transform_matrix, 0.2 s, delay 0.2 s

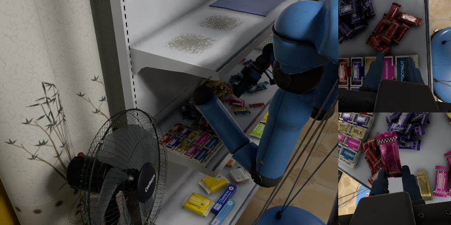R 438 -242 821, 39 56 -73, 55 -78 -30, 27. L 425 -14 826, 11 -56 -82, -95 17 -24, 36. Base. Camera -126 999 1669, 49 -65 -57, -82 -57 -5
right matrix: 0.737 0.553 0.390 0.438 0.288 -0.778 0.559 -0.242 0.612 -0.299 -0.732 0.821; gripper: 0.027
left matrix: -0.278 -0.954 0.110 0.425 -0.811 0.172 -0.559 -0.014 0.515 -0.245 -0.822 0.826; gripper: 0.036
base: 0.000 0.000 0.000

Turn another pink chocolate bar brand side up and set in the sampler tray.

right matrix: 0.853 0.391 0.346 0.425 -0.007 -0.653 0.757 -0.192 0.522 -0.648 -0.554 0.839; gripper: 0.017
left matrix: -0.586 -0.803 0.111 0.429 -0.574 0.315 -0.756 -0.018 0.572 -0.507 -0.645 0.844
